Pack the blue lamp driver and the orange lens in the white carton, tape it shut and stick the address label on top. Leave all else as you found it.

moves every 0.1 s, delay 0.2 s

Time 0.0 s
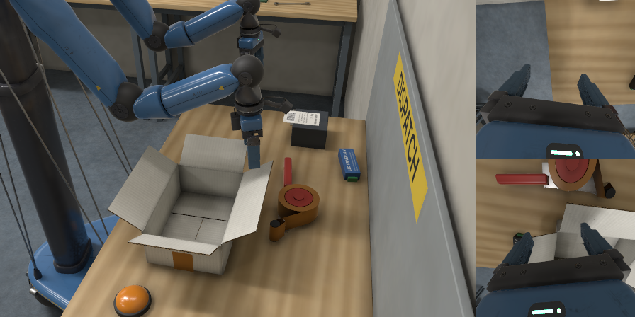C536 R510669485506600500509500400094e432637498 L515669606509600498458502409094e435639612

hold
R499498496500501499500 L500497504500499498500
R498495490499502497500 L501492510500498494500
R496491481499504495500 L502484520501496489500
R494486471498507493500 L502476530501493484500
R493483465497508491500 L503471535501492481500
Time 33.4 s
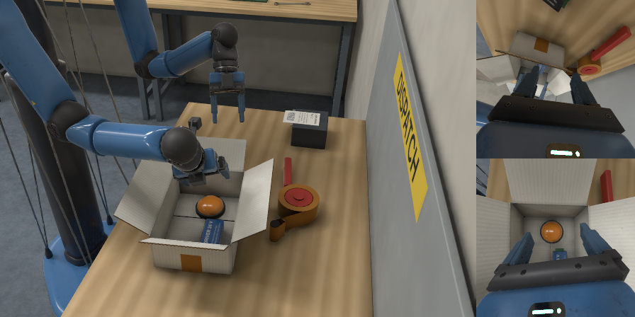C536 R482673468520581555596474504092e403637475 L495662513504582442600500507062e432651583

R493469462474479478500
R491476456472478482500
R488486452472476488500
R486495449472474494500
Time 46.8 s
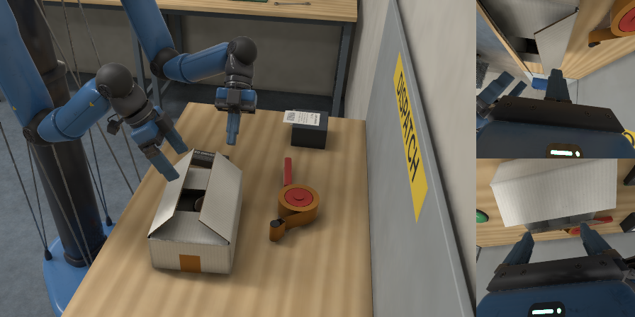C536 R469654456550587496509500600092e382649487 L498654476489573432598499483000e449642563

B526478567
B526477569
B525478567
B523480561
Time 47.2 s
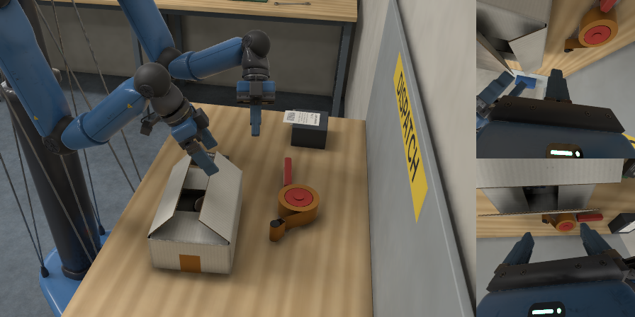C536 R490654462550587505491500600092e399649478 L515654487501573432600499501000e451642565

B519483553
B514487540
L499499501 B509492525
B504497510
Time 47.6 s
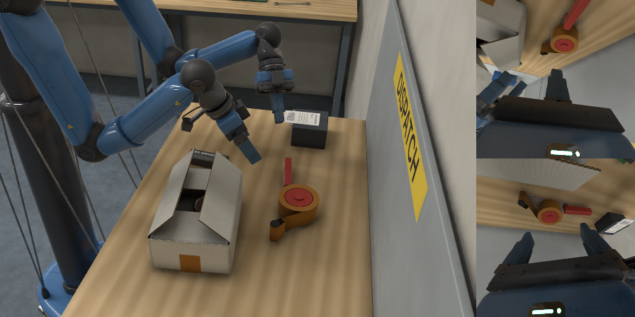C536 R511654473548587514472500596092e417649472 L530654503514573433598500519000e452642566

hold
hold
hold
hold
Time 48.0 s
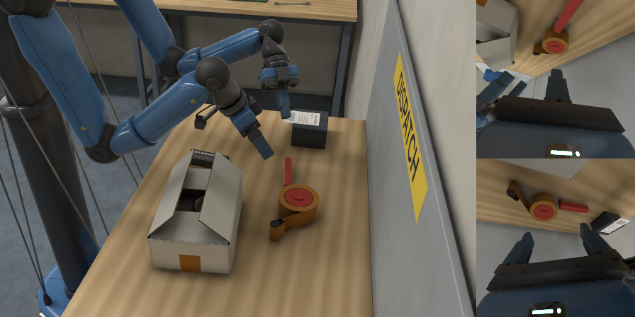C536 R515654477547587516468500595092e422649471 L533654507517573434597500524000e452642567

hold
R504506503498496502473 L504500506500499500500
R507512507495491503500 L507500514500497500500
R512519513491484505500 L511500524500494500500
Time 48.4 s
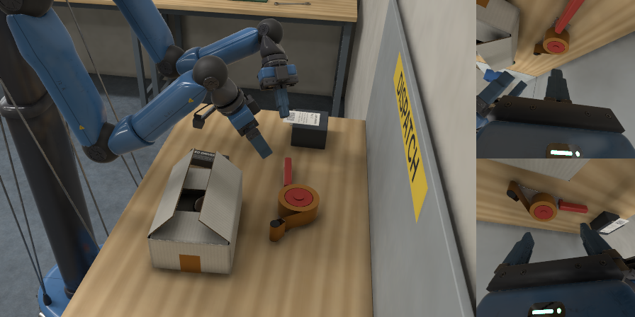C536 R515654477547587516468500595092e422649471 L533654507517573434597500524000e452642567

R516526518488478507500 L514500533500493500500
R519531520487474509500 L516500537500492500500
R520532521488472509500 L517500535500492500500
R520531520489472509500 L513500526500494500500
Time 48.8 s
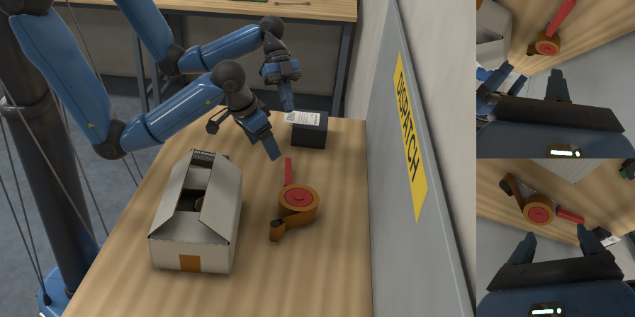C536 R520663482536592515447508584073e429647472 L538654517522573435595499531000e453642570

R519530518489472509500 L508500516500496500500
R517528517490473509500 L504499508
R516525516492475508500
R514522514494477507500
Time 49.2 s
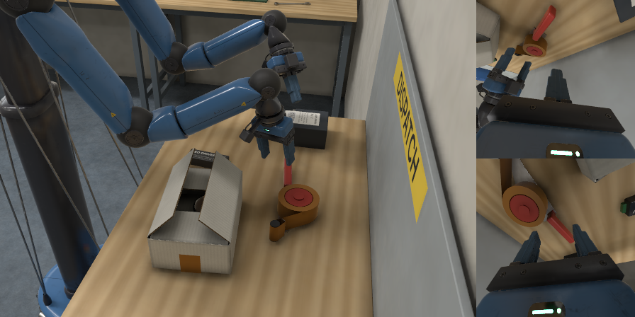C536 R529677491517598509415510552065e443641477 L543654529528573437592500540000e454642574

R512519512495480506500 L499500499
R509514508496486505500
R505508505498492503500
R502503502499496501500
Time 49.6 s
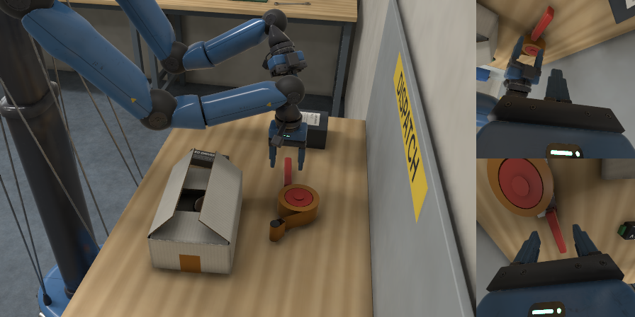C536 R536687497503600502402502518065e455632482 L544654529528573437592500540000e454642574

hold
R499500500
hold
hold
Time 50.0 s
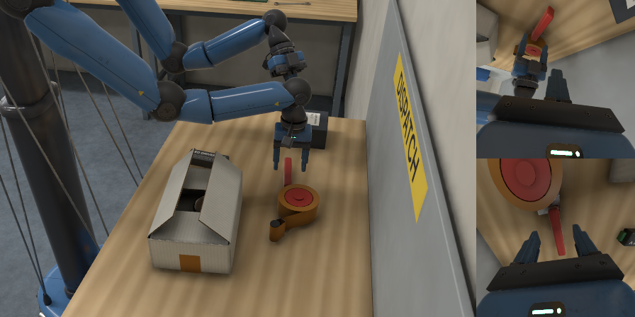C536 R537690498500600500400500510065e459629484 L544654529528573437592500540000e454642574

hold
R500504500
R499509500
R499516500
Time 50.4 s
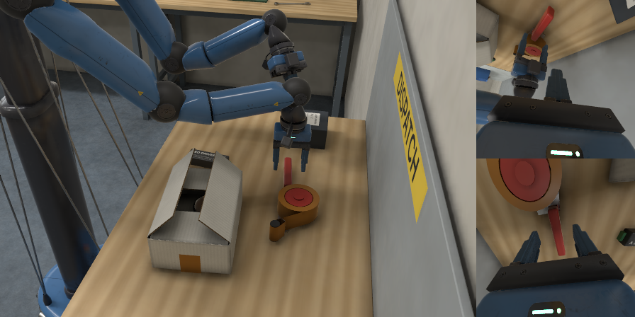C536 R537690498500600500401500510065e459629484 L544654529528573437592500540000e454642574

R499521500
R499522500
R500521500
R500518501501500499500
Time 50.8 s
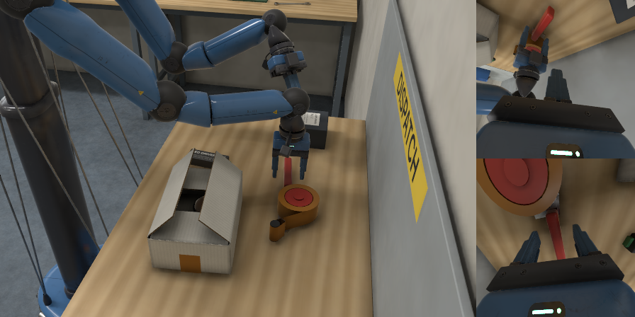C536 R537698498500600500401500510065e459629484 L544654529528573437592500540000e454642574

R500515500
R499511500
R500506500
R499503500
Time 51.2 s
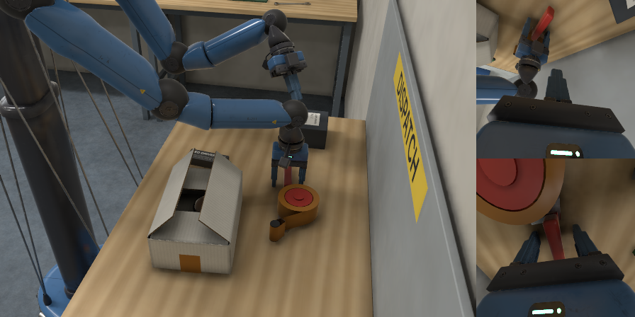C536 R537706498500600500401500510065e460628484 L544654529528573437592500540000e454642574

hold
hold
hold
hold
hold
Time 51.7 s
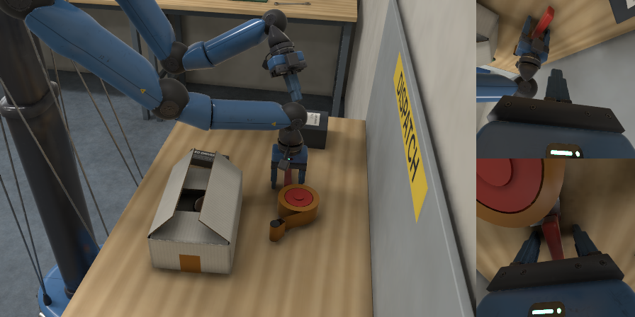C536 R537707499500600501401500510065e460627484 L544654529528573437592500540000e454642574

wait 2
R500499501500500500460
R500499501500500500460
R500499500500500500460
hold
R500500500500500500460
R499500500500500500463
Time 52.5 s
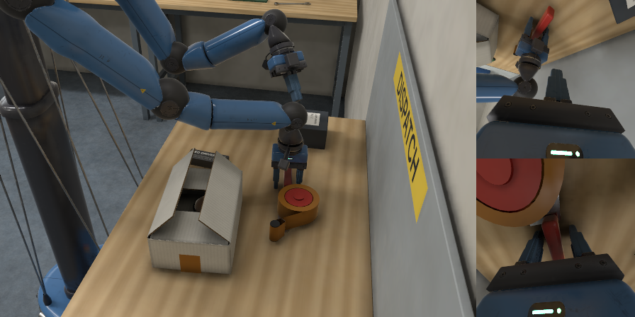C536 R537707499500600501401500510045e461627484 L544654529528573437592500540000e454642574

hold
hold
hold
hold
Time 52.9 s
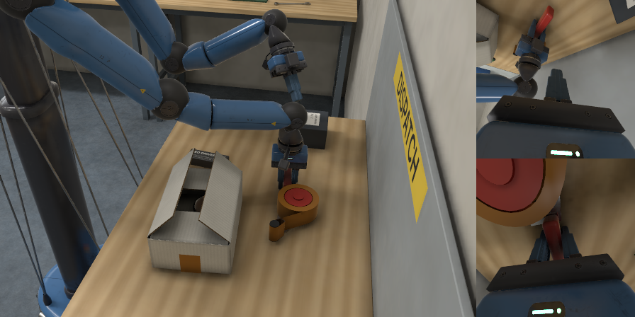C536 R537707499500600500400500510027e460627484 L544654529528573437592500540000e454642574

R500500500
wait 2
R500495500
R500488500
R500478499
R500470500
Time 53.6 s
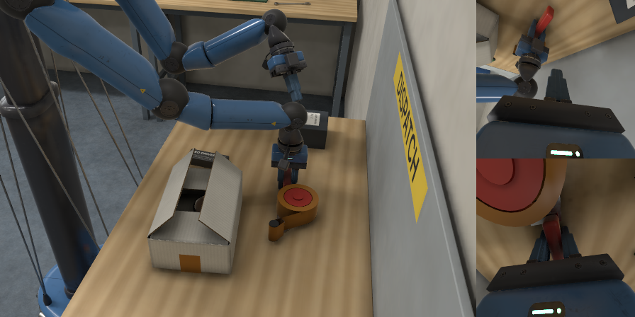C536 R536706499500600501401500510026e460628484 L544654529528573437592500540000e454642574

R500462500499500498500
R501457500500500495500
R502453500500500492500
R502451500501500490500
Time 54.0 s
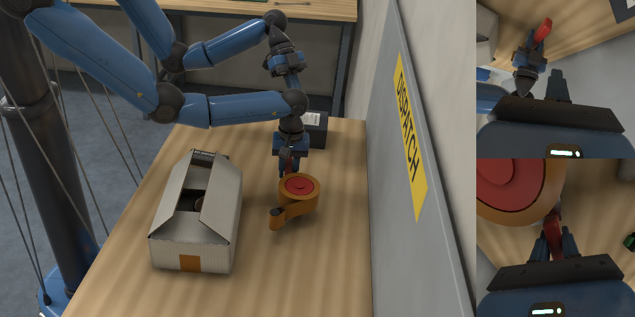C536 R537694499501600502401501510026e457630483 L544654529528573437592500540000e454642574

R503449501501500489500
R503448501501500488500
R503447501502500488500
R503448501502500488500
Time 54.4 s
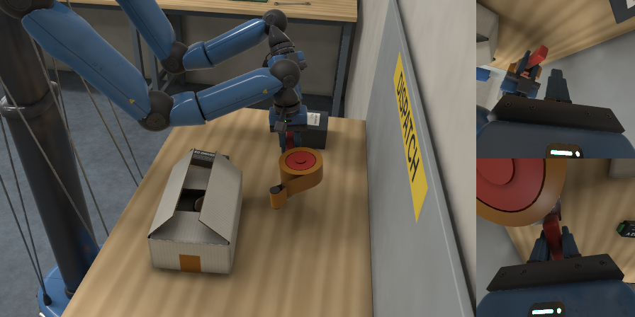C536 R538673499516599504402515511026e452635482 L544654529528573437592500540000e454642574

R503449500501500489500
R502453500501500490500
R502464500501500492500
R501477500500500494500
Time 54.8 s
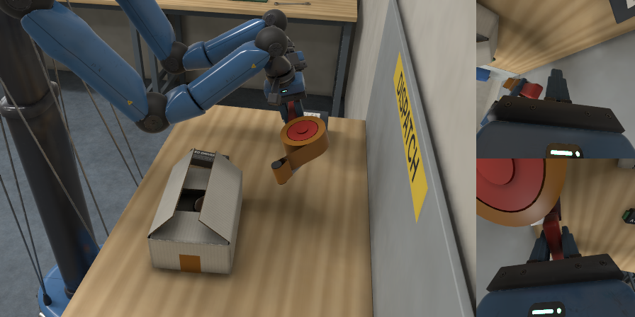C536 R539651499533594507406532512026e451635482 L544654529528573437592500540000e454642574

R500488500
hold
hold
R500499500
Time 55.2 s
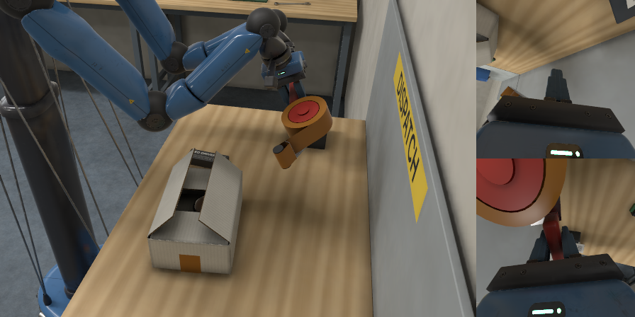C536 R540640499541591509409540513026e452634482 L544654529528573437592500540000e454642574

B499500500
R499498500498500500500 B493498504
B482494510
R497497500498500499500 B470489517
